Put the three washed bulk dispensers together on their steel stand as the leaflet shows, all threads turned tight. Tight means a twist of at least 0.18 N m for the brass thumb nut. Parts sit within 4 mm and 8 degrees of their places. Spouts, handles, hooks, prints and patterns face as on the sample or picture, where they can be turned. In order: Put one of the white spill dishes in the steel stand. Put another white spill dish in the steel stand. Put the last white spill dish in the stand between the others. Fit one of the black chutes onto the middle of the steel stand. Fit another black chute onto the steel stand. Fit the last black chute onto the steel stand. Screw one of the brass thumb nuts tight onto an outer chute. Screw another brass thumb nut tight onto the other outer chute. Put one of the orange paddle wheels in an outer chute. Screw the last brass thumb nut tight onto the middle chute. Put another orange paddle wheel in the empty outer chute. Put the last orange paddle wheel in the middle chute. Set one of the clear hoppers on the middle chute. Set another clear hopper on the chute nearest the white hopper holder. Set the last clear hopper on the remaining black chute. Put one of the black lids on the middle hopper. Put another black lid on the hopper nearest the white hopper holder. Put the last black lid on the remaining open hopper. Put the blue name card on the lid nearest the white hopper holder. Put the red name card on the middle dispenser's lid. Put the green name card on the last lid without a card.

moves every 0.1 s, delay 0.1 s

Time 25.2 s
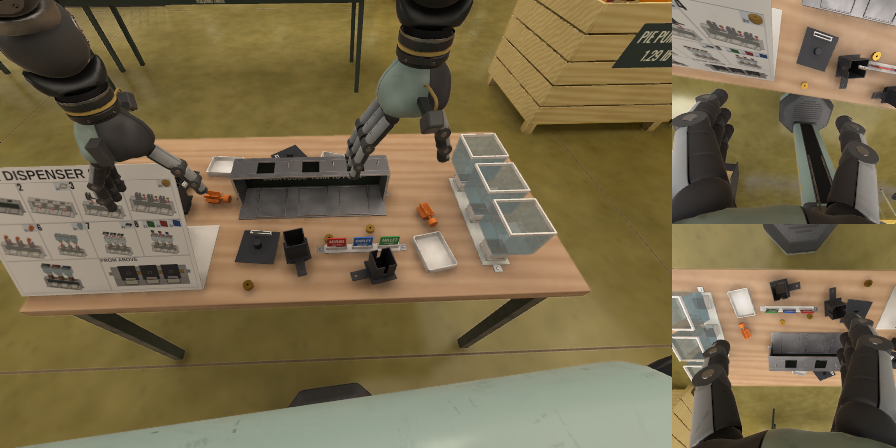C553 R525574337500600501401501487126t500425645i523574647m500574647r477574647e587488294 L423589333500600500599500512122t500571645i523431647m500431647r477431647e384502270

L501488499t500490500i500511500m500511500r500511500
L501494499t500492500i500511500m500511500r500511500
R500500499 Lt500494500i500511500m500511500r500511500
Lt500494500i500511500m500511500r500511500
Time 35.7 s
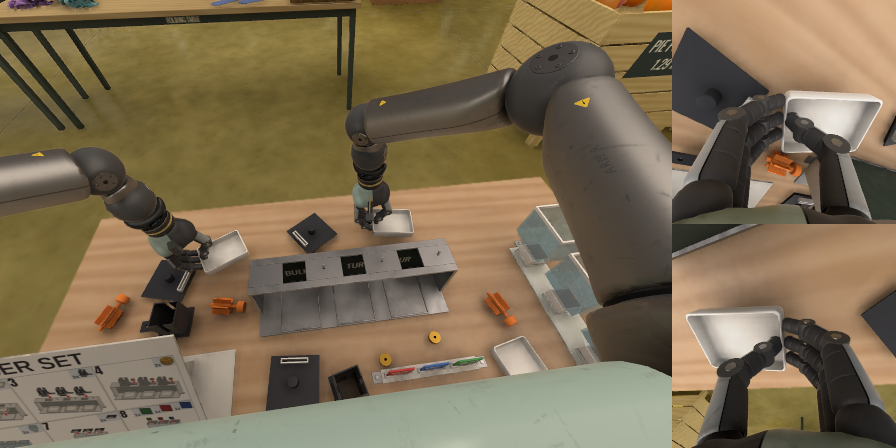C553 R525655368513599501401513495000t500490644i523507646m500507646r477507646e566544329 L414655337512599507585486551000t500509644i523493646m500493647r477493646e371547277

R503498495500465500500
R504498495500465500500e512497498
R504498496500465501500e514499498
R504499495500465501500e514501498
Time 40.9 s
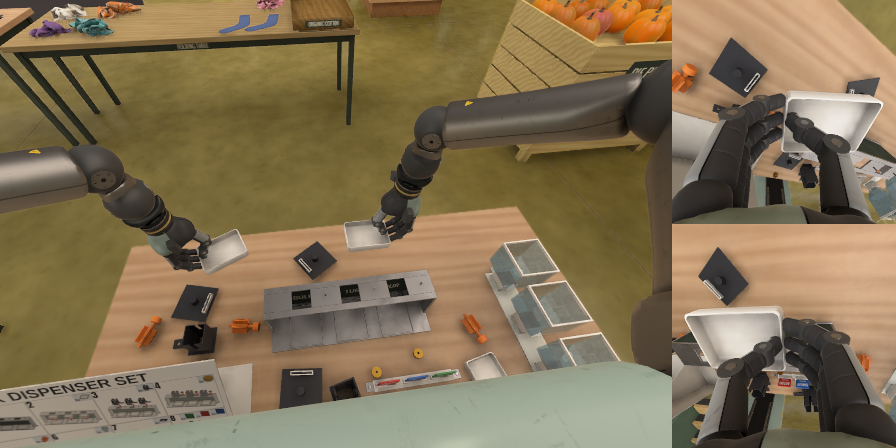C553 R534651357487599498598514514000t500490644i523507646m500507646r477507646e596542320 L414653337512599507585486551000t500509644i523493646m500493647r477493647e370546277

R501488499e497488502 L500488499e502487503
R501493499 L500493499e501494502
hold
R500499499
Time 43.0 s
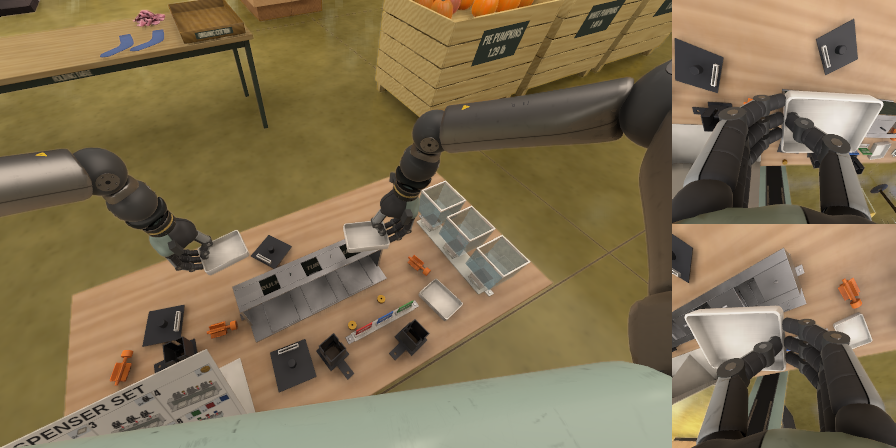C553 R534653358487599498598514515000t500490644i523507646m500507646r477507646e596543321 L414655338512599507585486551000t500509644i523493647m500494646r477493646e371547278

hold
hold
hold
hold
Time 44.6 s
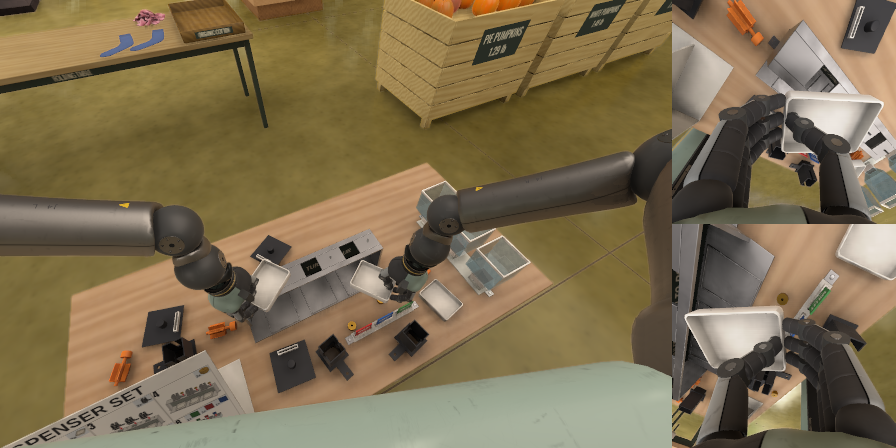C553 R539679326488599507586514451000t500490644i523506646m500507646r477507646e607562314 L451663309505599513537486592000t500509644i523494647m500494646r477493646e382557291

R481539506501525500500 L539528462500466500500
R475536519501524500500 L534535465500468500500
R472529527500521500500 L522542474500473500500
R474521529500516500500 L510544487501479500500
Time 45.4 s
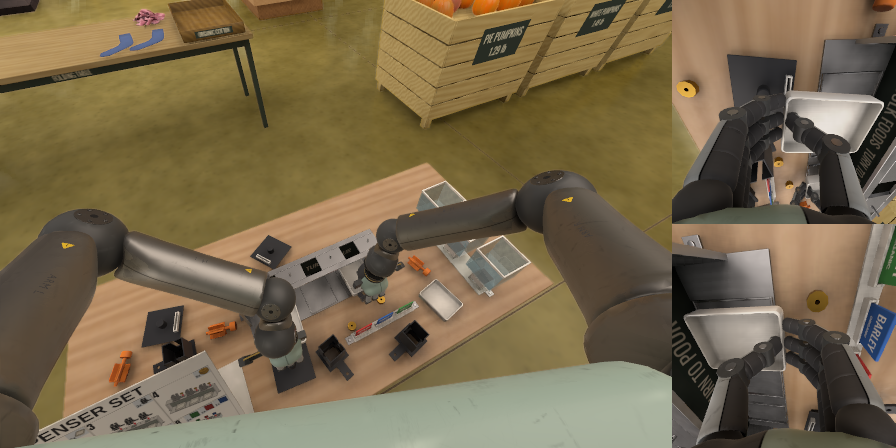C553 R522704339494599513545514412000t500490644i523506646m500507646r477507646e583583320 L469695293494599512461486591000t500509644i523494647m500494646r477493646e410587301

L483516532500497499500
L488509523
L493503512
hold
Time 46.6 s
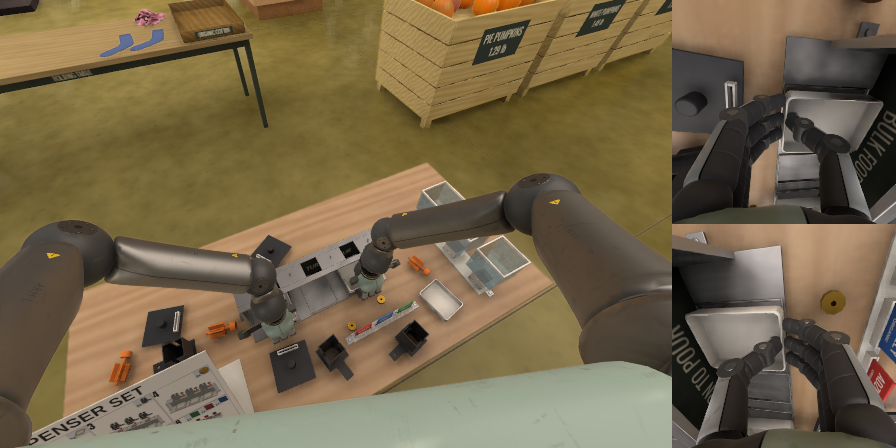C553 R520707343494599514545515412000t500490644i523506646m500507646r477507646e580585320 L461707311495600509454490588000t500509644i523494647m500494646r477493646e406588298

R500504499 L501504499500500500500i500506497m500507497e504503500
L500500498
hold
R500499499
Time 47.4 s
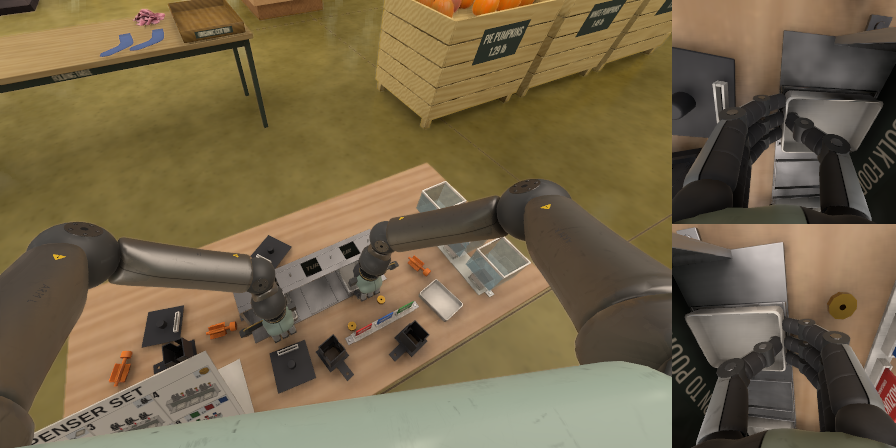C553 R520710343494599514544515412000t500490644i523506646m500507646r477507646e579587319 L461710312497600508454492588000t500509644i523494646m500494646r477493646e407589298

hold
hold
hold
Rt500506498i500497499m500497499r500497499 Lt500494498i500503499m500503499r500503499
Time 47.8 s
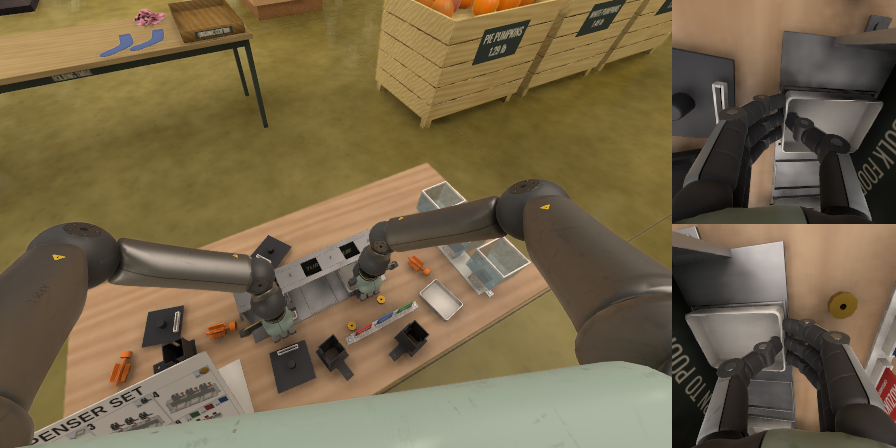C553 R520710343494599514545515412000t500490644i523507646m500507646r477507646e578587320 L461710312497600508454492588000t500509644i523494646m500494646r477493646e407589298

R500500499t500500501i500499500m500499500r500499500 L500500499t500500501i500501500m500501500r500501500
Rt500499500i500501500m500501500r500501500 Lt500501500i500499500m500499500r500499500
Ri500501500m500501500r500501500 Lr500499500
R500499499t500499499i500502500m500502500r500502500 L500499500t500501499i500499500m500499500r500498500
R500497499 L500497499i500498500m500498500
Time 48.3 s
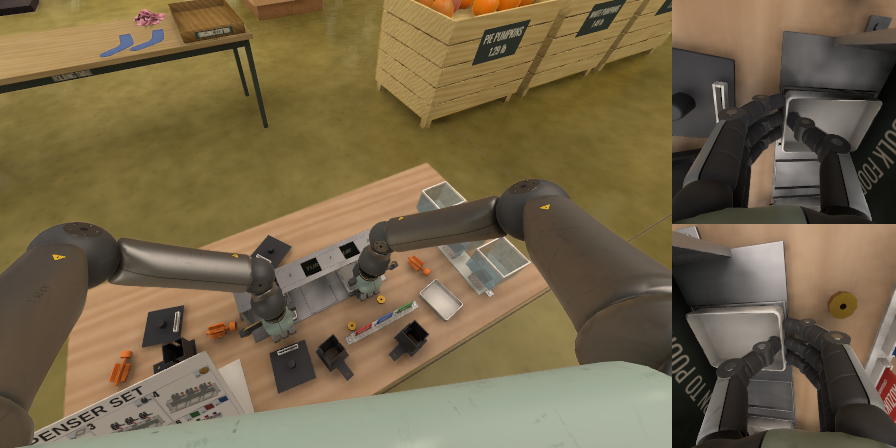C553 R520710343494599514544515412002t500489645i523508646m500508646r477508646e578587320 L461710312497600508454492588001t500511645i523492647m500492647r477492647e407589298

R501489496t500495500i500506500m500505500r500506500 L501489496t500505500i500494500m500494500r500494500
R505480493t500491500i500509500m500509500r500509500 L504480492t500509500i500491500m500490500r500491500
R513477487t500489500i500511500m500511500r500511500 L511476486499499500500t500512500i500488500m500488500r500488500
R524479481499499500500t500493500 L518474481499497500500t500513500i500487500m500487500r500487500
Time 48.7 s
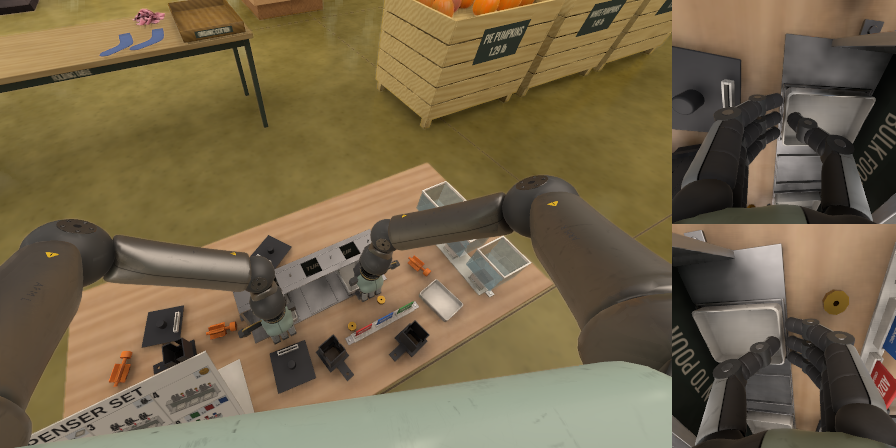C553 R521706341494599514545515412009t500485645i523512646m500512646r477512646e582585320 L462706310497600508454492588009t500515645i523488647m500488647r477488647e406587298

R536477481499497500500e538480492 L526467478499495499500t500513500i500487500m500488500r500487500
R546475482500496500500e547474487 L532461477498493499500t500513500i500487500m500488500r500488500
R553479484500496501500e549476480 L539463480497491499500t500513500i500488500m500488500r500488500
R556486486500495500500 L544469482497490498500t500513500i500488500m500488500r500488500
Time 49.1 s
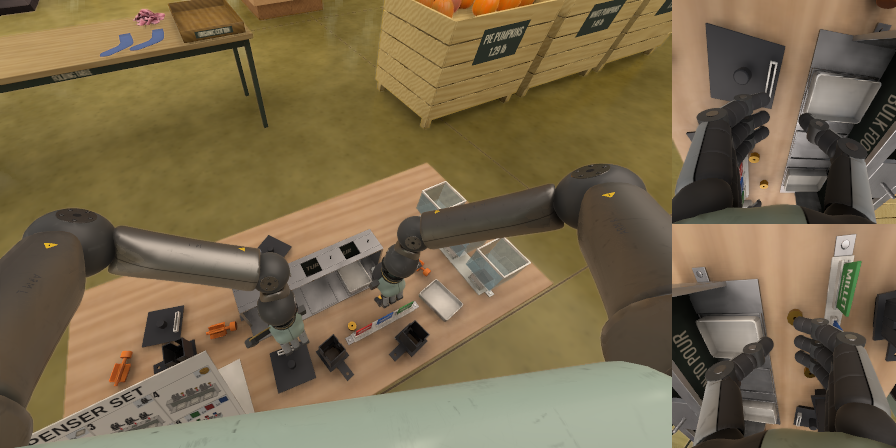C553 R536696334494599514548515413024t500478645i523520646m500520646r477520646e598576316 L472692301498600505447494585037t500528645i523474647m500474647r477473647e409584302

R557495489500494500500e547490466 L547481485497491498500t500513500i500488500m500487500r500488500e542494515
R557502490499494500500e543496462 L547492487497493499500t500512500i500488500m500488500r500488500e548492515
R558509490499494500500 L537502490499495499500e540501507
R556512490500495500500e531500464 L524508491t500505500e524508500
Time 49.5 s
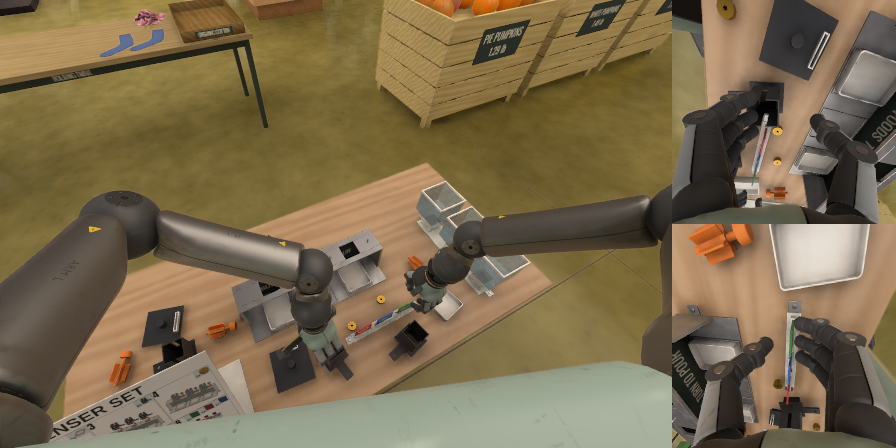C553 R561693329493599512555514417024t500478645i523520646m500520646r477520646e619570302 L492683295500600501437499577065t500542645i523460647m500460647r477460647e426582308

R553513489501496500500 L510507494500499499500
R548513488501496500500
R537513490
R525512493500499500500
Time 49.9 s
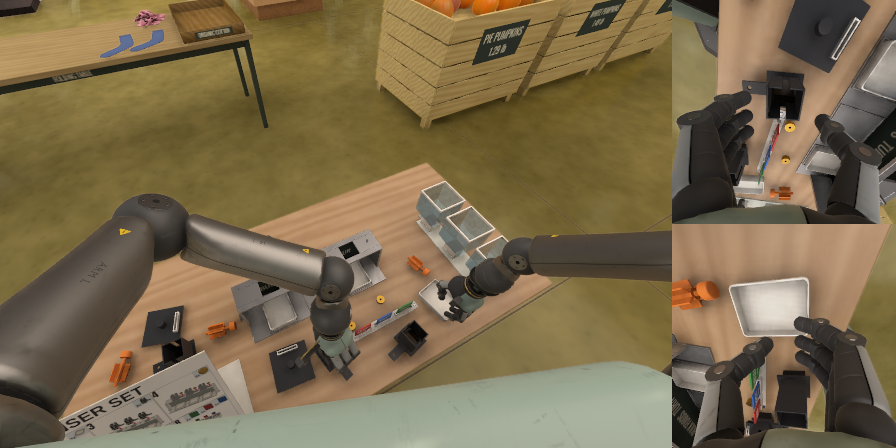C553 R584699325492599512560515421024t500478645i523520646m500520646r477520646e630570288 L498685293500600501435500576073t500546645i523455647m500455647r477455647e432584308

R511507497
R503502498500500499500
hold
hold
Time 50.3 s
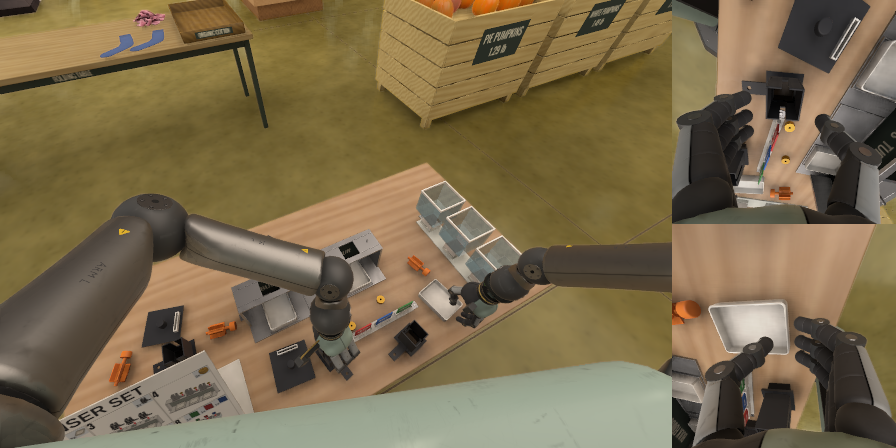C553 R591703323492599511561514422024t500478645i523520646m500520646r477520646e631570285 L498686293500600500435500576074t500546645i523455647m500455647r477455647e432584308

hold
hold
R499499500
hold
hold
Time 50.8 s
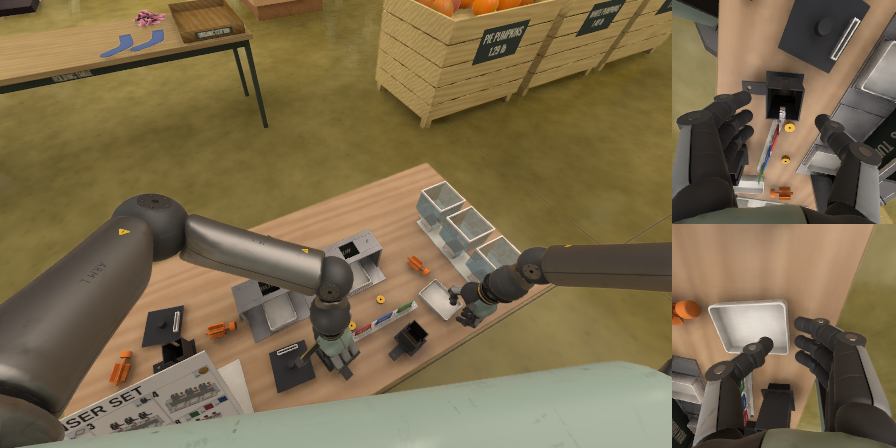C553 R591703324492599512561514422024t500478645i523520646m500520646r477520646e631570285 L498685293500600500435500576074t500546645i523455647m500455647r477455647e432584308

R499498499
hold
R499499499
R499504498t500503500i500497500m500497500r500497500 L499504499t500497500i500503500m500503500r500503500
R500513497t500505500i500496500m500496500r500496500 L499511498t500495500i500505500m500505500r500505500
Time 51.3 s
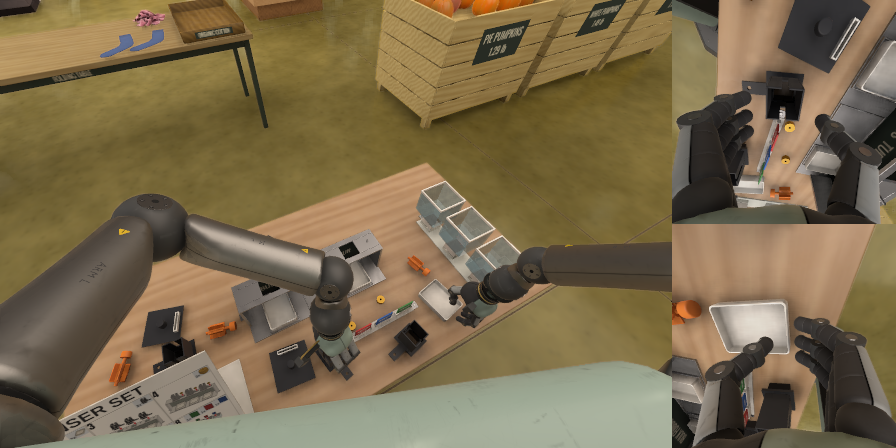C553 R591703324492599512561514422024t500478645i523520646m500520646r477520646e631570285 L498685293500600500435500576074t500546645i523455647m500455647r477455647e432584308

R501519497500499500500i500496500 L498517497500501500500
R500518498t500504500i500496500m500496500r500496500 L498521498t500495500i500505500m500505500r500505500
R499512499t500504500i500496500m500496500r500496500 L499520498t500495500i500505500m500505500r500505500
R499504499t500504500i500496500m500496500r500496500 L499515498t500495500i500505500m500505500r500505500
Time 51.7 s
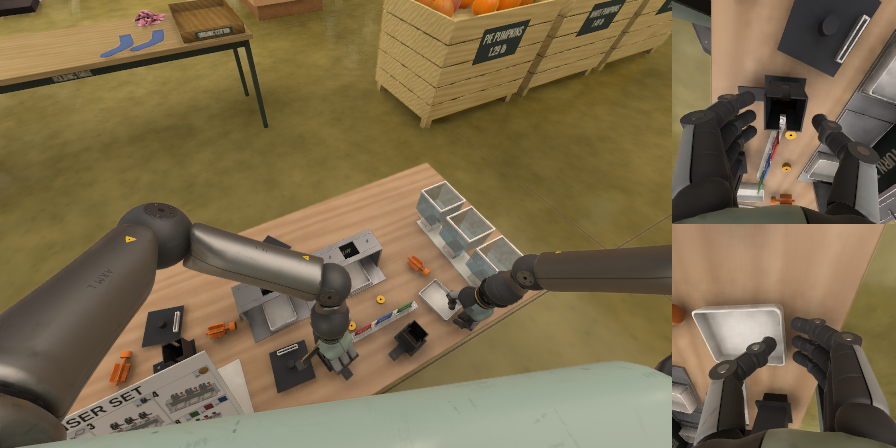C553 R591710323492599511562514423016t500482645i523516646m500516646r477516646e629574288 L498693292500600500435500576065t500542645i523460647m500460647r477460647e433588306

Rt500504500i500496500m500496500r500496500 L498510499t500495500i500505500m500505500r500505500
Rt500504500i500496500m500496500r500496500 L499504499t500495500i500505500m500505500r500505500
Rt500504500i500496500m500496500r500496500 Lt500495500i500505500m500505500r500505500
Rt500504500i500496500m500496500r500496500 Lt500495500i500505500m500505500r500505500
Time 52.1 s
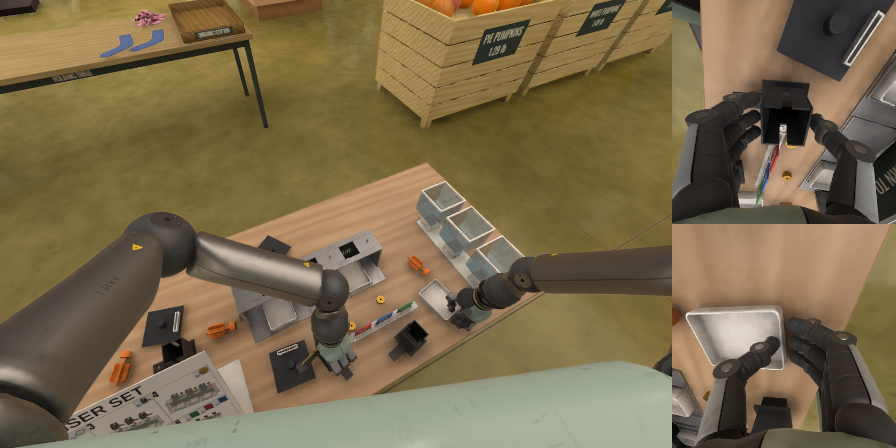C553 R591711323492599511562514423008t500486645i523512646m500512646r477512646e628575288 L498698292500600500435500576054t500537645i523465647m500465647r477465647e433591305

Rt500505500i500496500m500496500r500496500 Lt500495500i500505500m500505500r500505500
Ri500495500m500495500r500496500 Lt500500499i500505500m500501500r500501500
Rt500499500i500495500m500495500r500495500 Lt500495499i500502500m500502500r500502500
R498493499t500503498i500499499m500499499r500499499 L499495499500499500500t500489498i500504499m500504499r500504499
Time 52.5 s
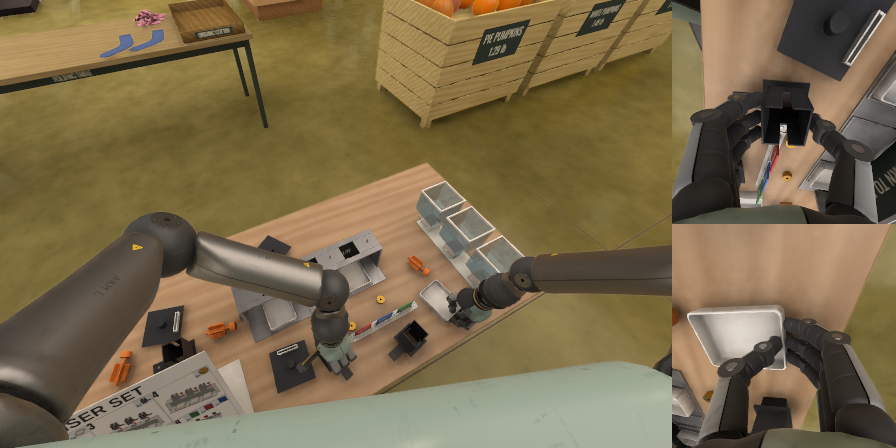C553 R591711323492599511562514423000t500490645i523508647m500508647r477508647e628575288 L498697292500600500435500576050t500536645i523469647m500469647r477468647e433591305

R495480498500501500500t500508496i500497498m500498498r500497498 L499486498500498500500t500484496i500505498m500507498r500507498
R487466497t500514493i500496497m500496497r500497497 L499480494500495500500t500485497i500506498
R477456496500501500500t500514494r500496498 L497479486500491500500i500507499m500508499r500508499
R465454495500502500500i500495498m500495498r500495498 L496482477500486500500i500508499m500508499r500508499
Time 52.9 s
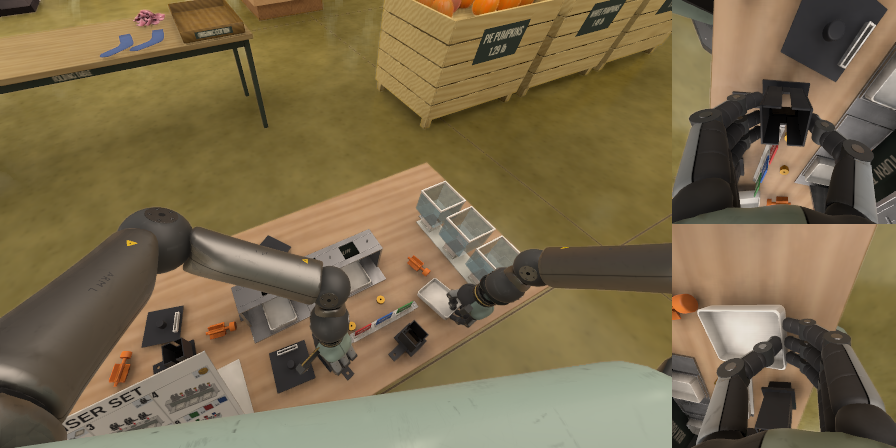C553 R587701322492599511561514422000t500491644i523507646m500507646r477508646e631571285 L497692291500600500431500572047t500534645i523469646m500469646r477469647e432589306

R455459495500503500500t500511495r500494498 L494487470500482500500e501501500
R447470495500503500500i500494498m500494498 L494492469500483500500e506496503
R442481495500503500500 L495495474500488500500e508495503
R439492494499503500500 L497497483500493500500e506498501
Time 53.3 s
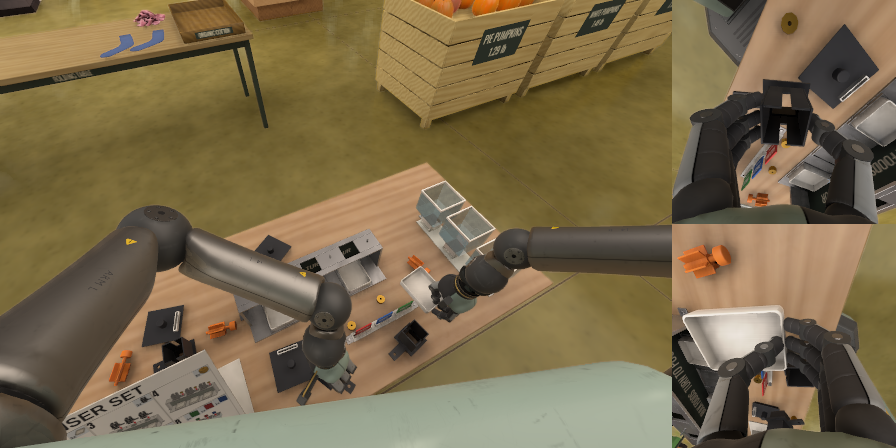C553 R567685321492599512557515419000t500492644i523508646m500508646r477508646e630567289 L496687279501600500416500554047t500534645i523469647m500469647r477469647e432589307

R438501493499504500500 L498498492
R438507493500504500500
R439511493500504500500
R438514494500504500500
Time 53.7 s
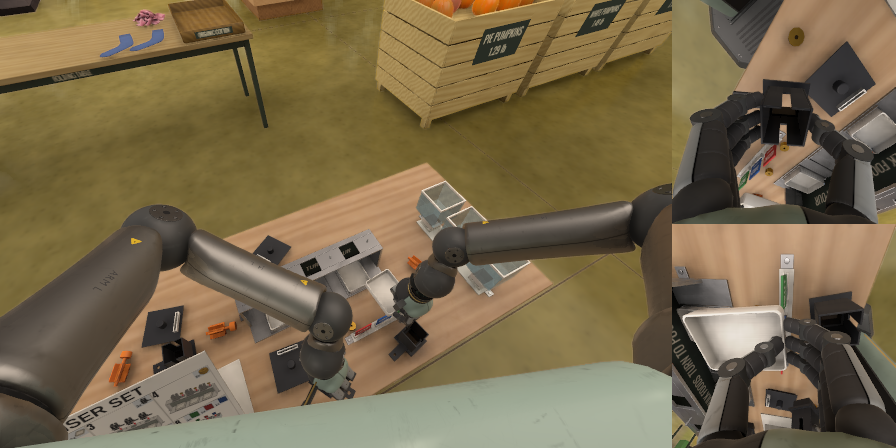C553 R541687318493599512553514416000t500492644i523508646m500508646r477508646e614575305 L495686276500600500414500551047t500534645i523469647m500469647r477469647e434588306

R439516495501504500500e440525526
R441517498501504500500e440523520
R442518502500503500500e440522513
R444519507500502500500
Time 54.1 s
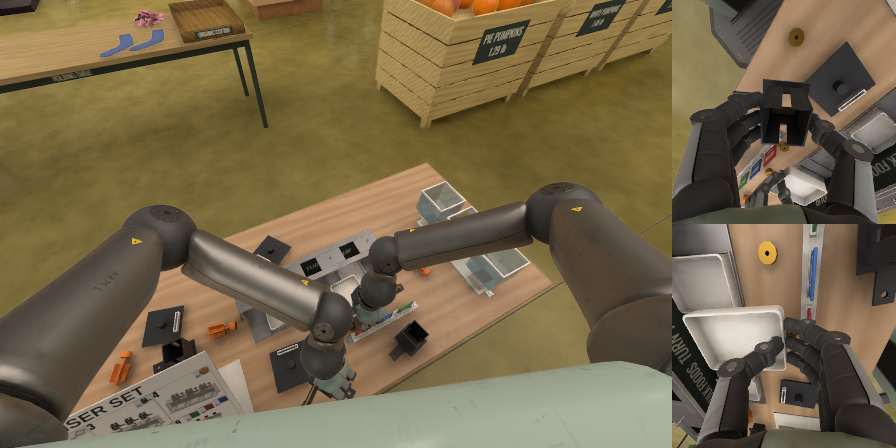C553 R514695317494599513548514413000t500492644i523507646m500508646r477508646e588586317 L495686276500600500414500551047t500534645i523469647m500469647r477469647e434588306

R449518513500502500500
R460516517
R474513518501501501500
R487508514
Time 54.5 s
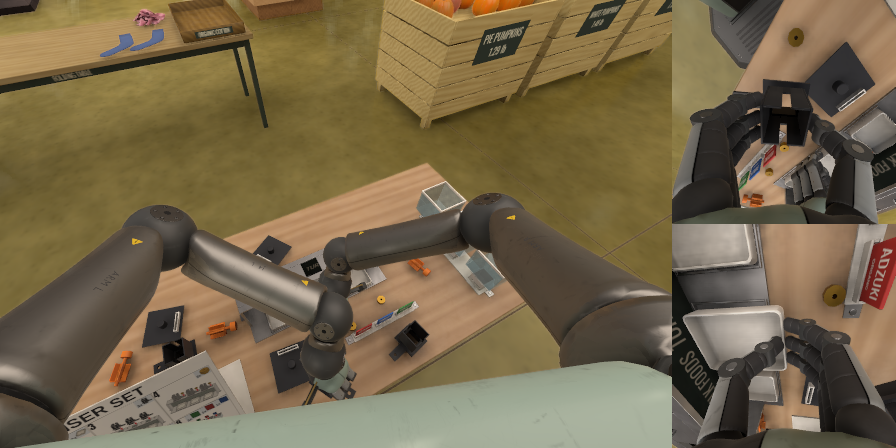C553 R495703323494599513546514412000t500492644i523507646m500508646r477508646e566594319 L496686276500600500414500551047t500534645i523469647m500469647r477469647e435588306

R496502506
R500499501
hold
hold
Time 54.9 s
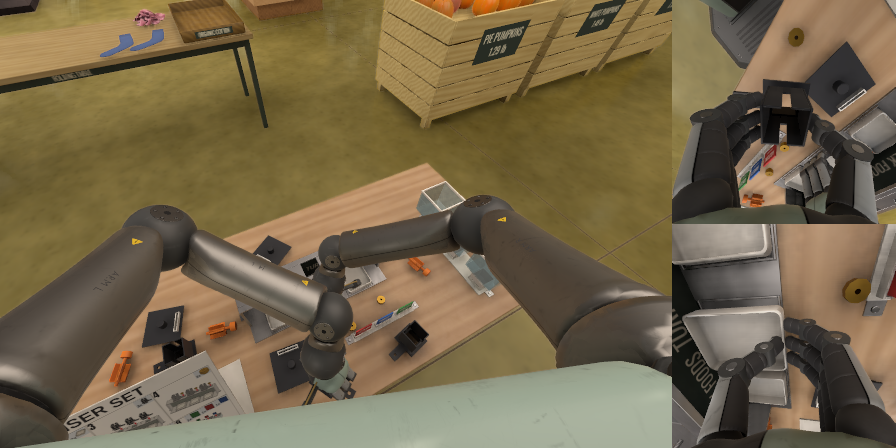C553 R492704326494599513545515412000t500492644i523507646m500508646r477508646e562595318 L496686276500600500414500551047t500534645i523469647m500469647r477469647e434588306

hold
hold
R501500499
hold
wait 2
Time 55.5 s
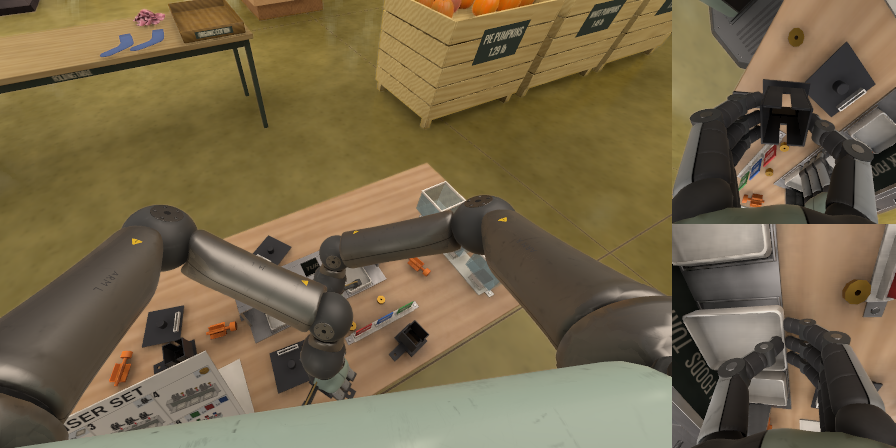C553 R492704326494599513545515412000t500492644i523507646m500508646r477508646e562595318 L496686276500600500414500551047t500534645i523469647m500469647r477469647e435588306

R498506504498501498500
R496513508496501497500
R496512506497501498500
R498508502
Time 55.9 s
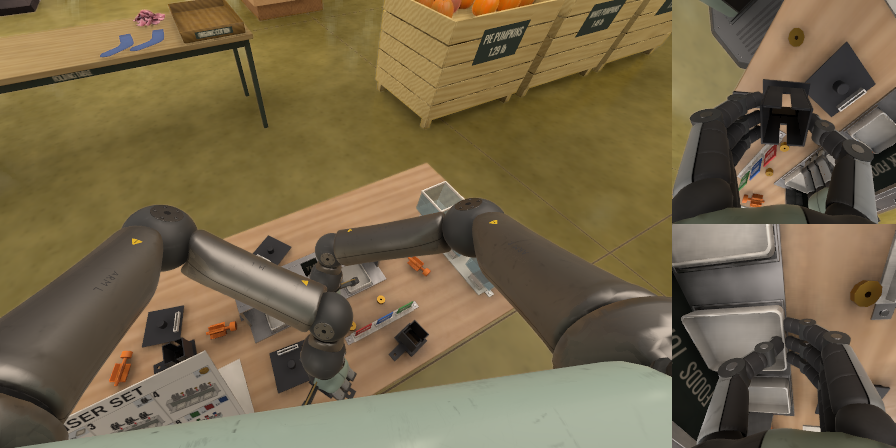C553 R491708328496599510545510411000t500492644i523507646m500508646r477508646e558596318 L496686276500600500414500551047t500534645i523469647m500469647r477469647e435588306

R499504499t500509496i500493497m500494497
hold
hold
hold
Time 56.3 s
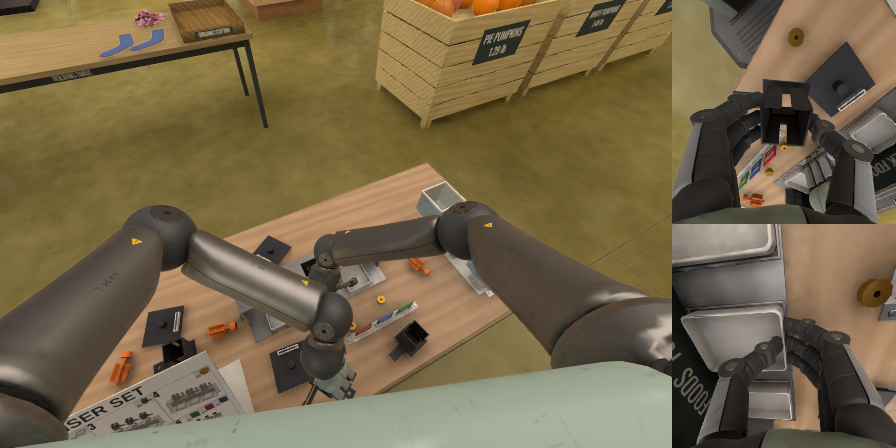C553 R491710328497600509544510411000t500491644i523507646m500507646r477508646e556598317 L496686276500600500414500551047t500534645i523469647m500469647r477469647e434588306

R500500499t500507497i500495498m500495498r500495498
Rt500503499i500498499m500498499r500498499
Rt500499500i500501500m500501500r500501500
hold
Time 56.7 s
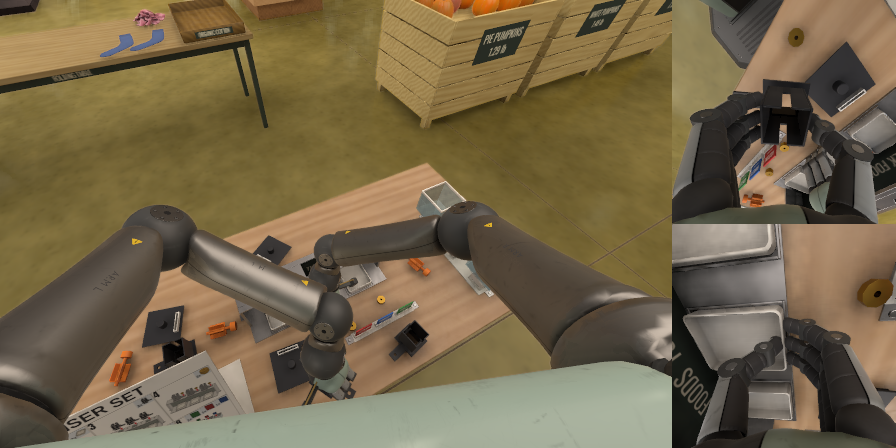C553 R491710328497599509544510411001t500490645i523508646m500508646r477508646e556598317 L496686276500600500414500551047t500534645i523469647m500469647r477469647e435588306

R500499499t500499500i500501500m500501500r500501500
R501497498i500501500m500501500r500501500
R502489496t500497500i500503500m500503500r500503500
R504481493500501500500t500493499i500508500m500507500r500507500
R511478485500506500500t500488499i500511500m500510500r500510500
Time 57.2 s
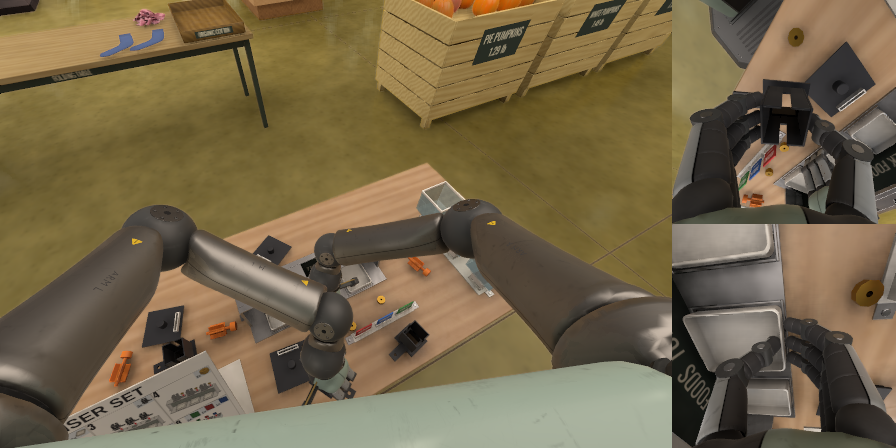C553 R492707327497599509544510411005t500487645i523510646m500510646r477510646e558597317 L496686276500600500414500551047t500534645i523469647m500469647r477469647e435588306

R520479478499512499500t500487500i500513500m500513500r500512500
R531477476498519499500t500487500i500513500m500513500r500513500
R541475477498526500500t500488500i500513500m500513500r500513500
R545478480498531500500t500488500i500512500m500513500r500513500e543494495
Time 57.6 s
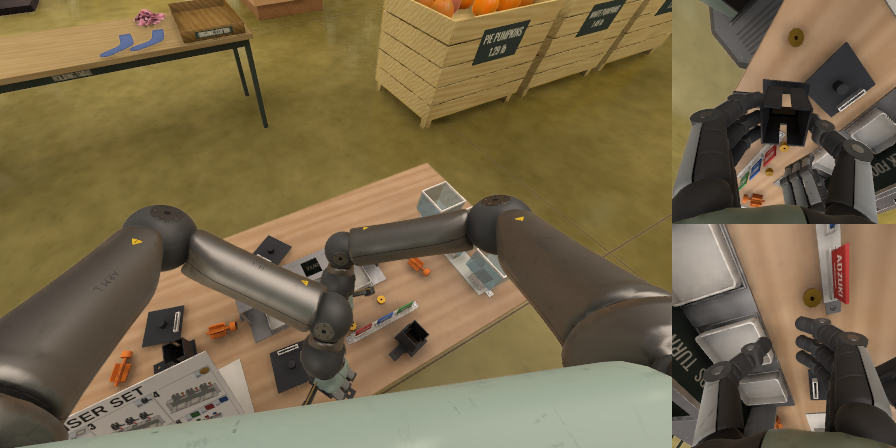C553 R502697319499600509523509403031t500475645i523523646m500523646r477523646e568595318 L496686276500600500414500551047t500534645i523469647m500469647r477469647e435588306

R545482483497533500500t500487500i500512500m500513500r500513500 L500498501
R543486486497534500500t500487500i500512500m500513500r500512500 L498492511500497500500
R544489487497535500500t500487500i500513500m500512500r500512500 L495486524500493500500e491478508
R546490487498534500500t500490500m500509500r500509500 L492480535500489500500e488466511
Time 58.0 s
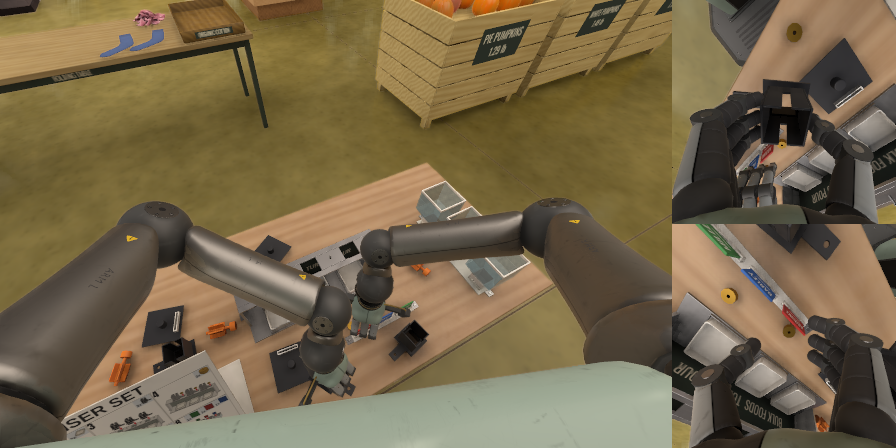C553 R522690312501600505473505404059t500461645i523537646m500538646r477537646e587592314 L495684279500600500412500548047t500534645i523469647m500469647r477469647e433587307

R549490486498533501500 L491476543500486500500e484466509
R549491486498529501500r500503500 L491474546500482500500
R548491486499524501500 L491473548500478500500
R538495488499517501500 L490473548500475500500e486469504
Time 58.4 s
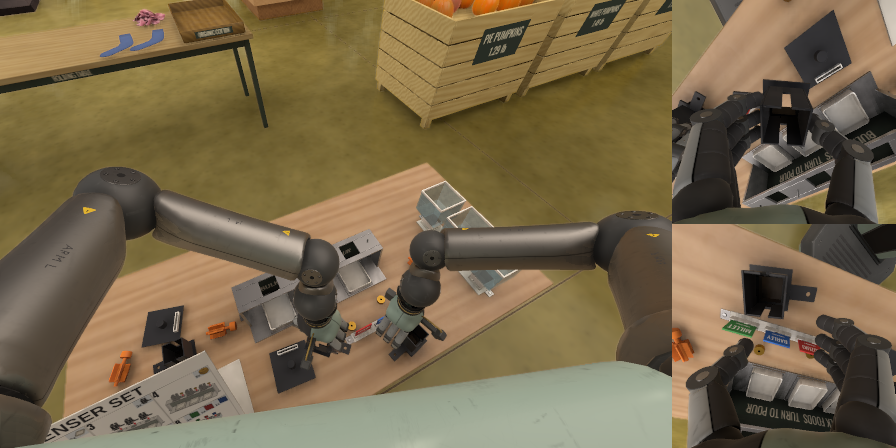C553 R543686307501600501433502426073t500454645i523545646m500545646r477544646e608588304 L491674299500600500403500526047t500534645i523469647m500469647r477469647e426574310

R526501491499511500500 L489474548501473500500e491467504
R512502495500505500500 L489475548501474500500
L489476550500475499500
R499499499 L489478549500477500500
